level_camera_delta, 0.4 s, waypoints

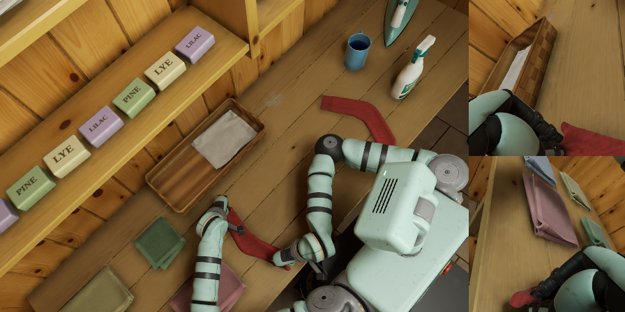R 12 1175 141, 0 100 0, -99 0 -10, 0, tips 12 29 105, 18 41 105, 3 42 106. L -170 1175 313, 0 100 0, 1 0 -100, 0, tips 12 -31 105, 18 -42 106, 3 -40 104. Base. Camera 2059, -11 91 39, 99 12 0

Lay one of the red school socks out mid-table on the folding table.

R578477627500467500500t505537480i496476486m501488493 L534476530500461500500t505463478i497524487m502510494 B500500500
